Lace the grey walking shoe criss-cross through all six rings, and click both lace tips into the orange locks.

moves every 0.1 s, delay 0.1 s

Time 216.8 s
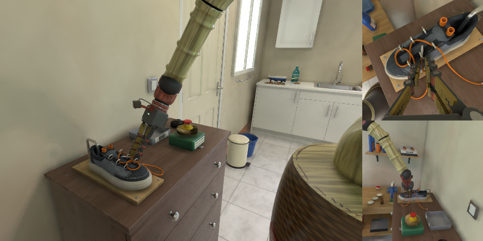C520 R457590410457587474449501586011e539450383

hold
hold
hold
R502493499
R504487500
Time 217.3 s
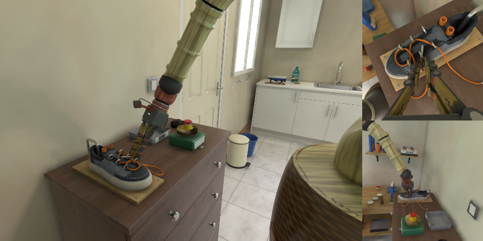C520 R458590410457587474449501586011e539450383

R505481502
R504480500501500500500
R497483496504502498500
R490489490508505495500
R483493485512507492500
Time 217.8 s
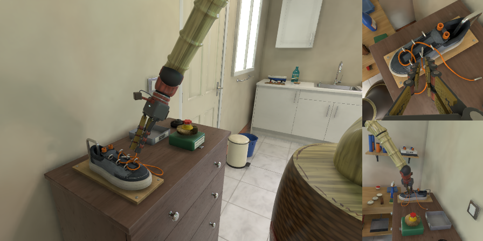C520 R459583411457587476450499587011e542445381

R481495483514508491500
R480497483514509492500
R482497486514509493500
R488496491509506496500
R495497495
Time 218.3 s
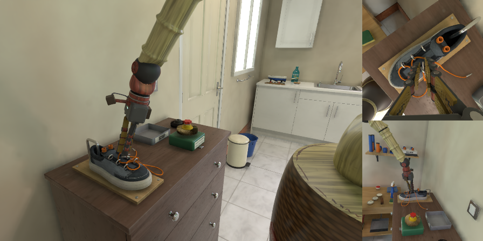C520 R448581403469595504463484591011e534438368

hold
R503499500500500500500
hold
hold
hold
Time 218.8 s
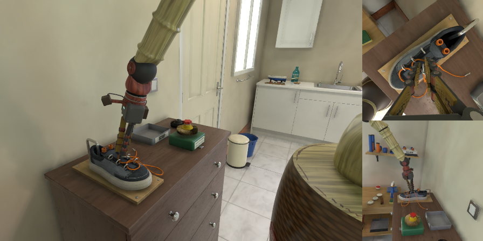C520 R448581403469595506464482592011e532437366

R501502500499499503500
R501504502498497505500e498506509
R502506503497497507500e499509510
R500505504498497507500
R502508501
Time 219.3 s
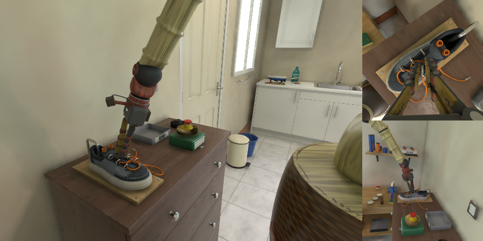C520 R447583403463593502462482591011e533438368

R499503501
R499504500500500501500
R499505500
R500504500
R500504500500500500489
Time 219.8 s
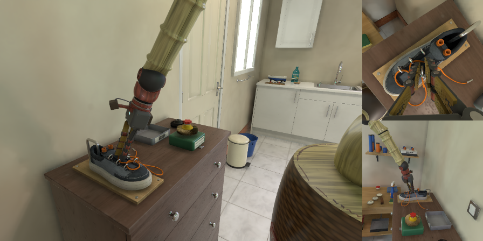C520 R447585404460592501461482590011e533441370

hold
hold
hold
hold
hold
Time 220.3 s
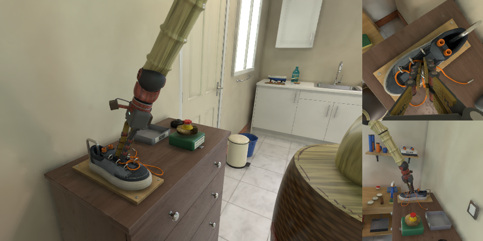C520 R447585404460592501461482591006e533442370

hold
hold
hold
hold
R500501500499499501500
R499499499498499503500
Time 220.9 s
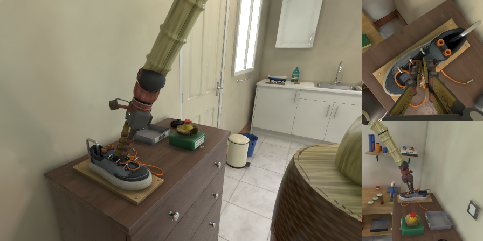C520 R447585404460592501462482591004e533442370

R498497499497498507500
R498495498496498510500
R498494497496497512500
R497492496496495513500
R496491493496491511500
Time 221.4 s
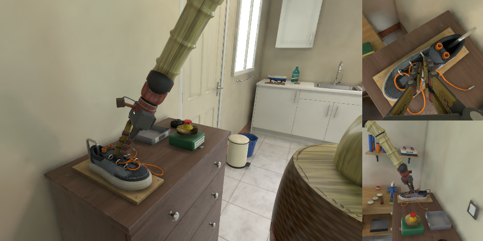C520 R446584403448585494461482590004e539446370

R495488491497489509500
R493486487499487505500
R490484483500486502500
R485485478500487498500
R479488474499489494500
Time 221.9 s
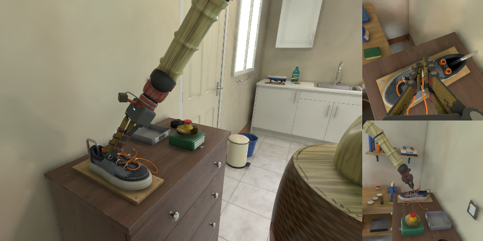C520 R442578398443579480445481581004e543449370

R472494471496493487500
R468499470494497482500
R466501467495498485500
R467500462498496492500
R469495458499495498500
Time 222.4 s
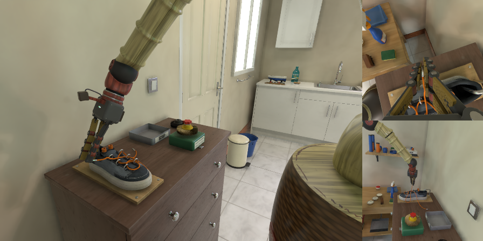C520 R426577382464588469435500576004e526449369

R472493457500496501500
R475494462500497501500
R478496468
R479496472499498501500
R481497473
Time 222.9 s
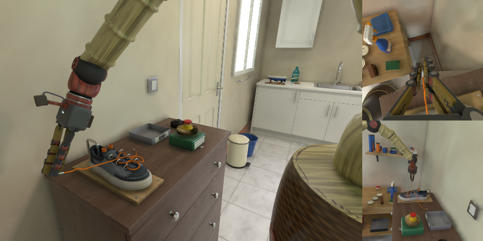C520 R412576363467589468430500572004e517452360

R482496473
R482495473500499500500
R482495472
R481497472
R480496473500499501500
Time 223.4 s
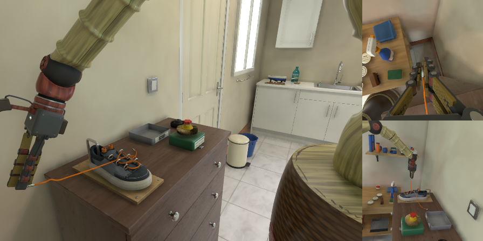C520 R402574349468588467429500570004e512455353

R481496473500498501500
R481495473
R483496475499499501500
R490497484
hold
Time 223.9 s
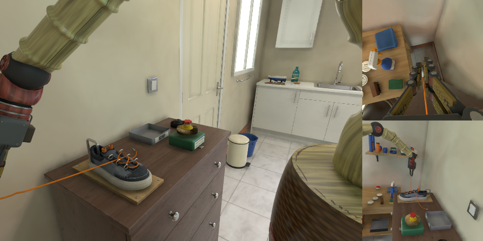C520 R392574335468588466427500568004e506459347

hold
hold
hold
hold
R502499501
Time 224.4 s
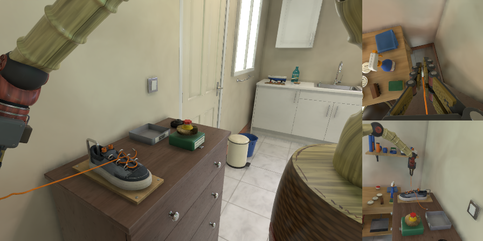C520 R392573335467588465427500568004e506460346

R502498502
hold
hold
hold
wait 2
R516500518503504496500
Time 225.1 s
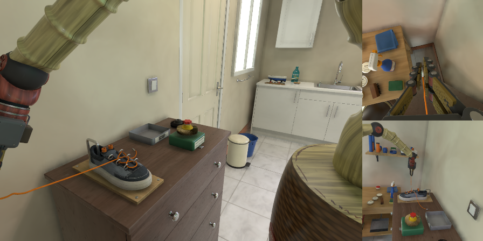C520 R392573335467588465427500568004e506460346

R531501535507508492500
R539501546508510490500
R539501546509510490500
R538503546509511489500
R536505545510513487500
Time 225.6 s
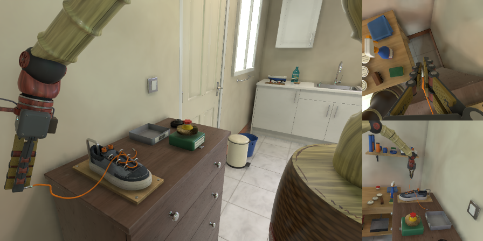C520 R405575351474594478436501577004e511453350

R534508543509517487500
R531511542507520487500
R526515540506523487500
R519518538506524487500
R506524535504523490500
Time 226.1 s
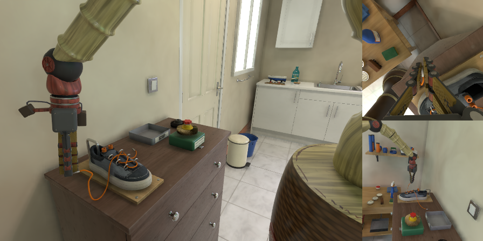C520 R420580372491599495462502593004e512452355

R493528532503521495500
R482530529501519498500
R475528526501517500500
R472523522501513501500
R471518520501508501500
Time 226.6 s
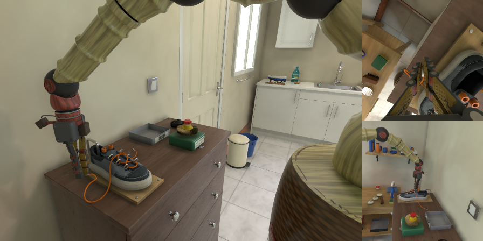C520 R416594388501600499497501600004e502470362

R470514518501506501500
R471513518500505501500
R475512515500505501500
R481510512
R487508508501502502500
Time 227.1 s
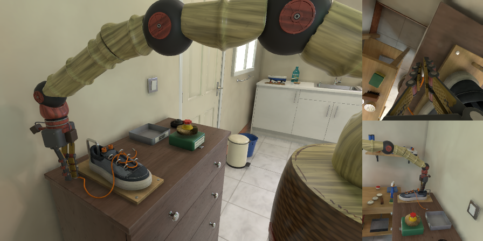C520 R402602396501600500508500600004e493493367

R493508505501501501510
R498505502
hold
R502499499500500501500
hold
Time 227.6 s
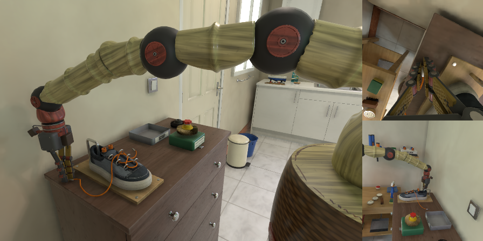C520 R396607400501600500511500599004e491503368

hold
hold
hold
hold
hold
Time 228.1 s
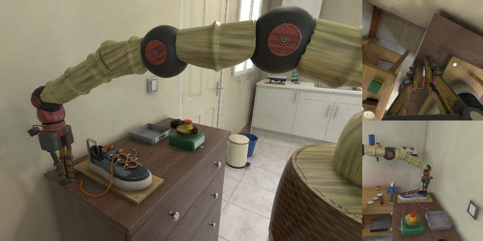C520 R396607399500600500511500599015e491503368

hold
R502491500500488500500
R502484500500475500500
R502481499500461501500
R503485498499453501500
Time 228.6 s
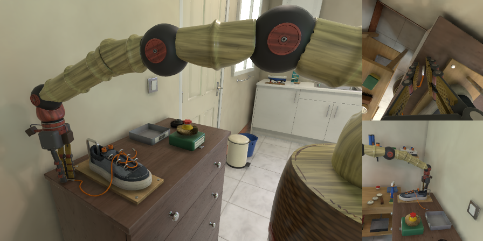C520 R396604400500600500495500600016e491501368

R503489499499449500500
R502490500500449500500
R502491500500448500500
R503489499499448500500
R504489499499448500500
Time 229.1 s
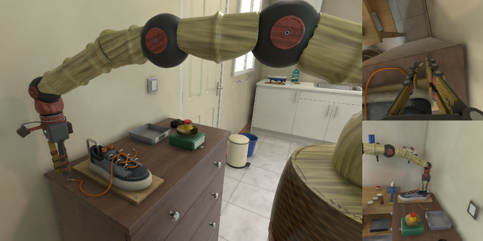C520 R396600400500600500427500569016e492497368

R504490499499448501500
R505491499500448501500
R505490499500448500500
R505490499500448500500
R506492499499448500500
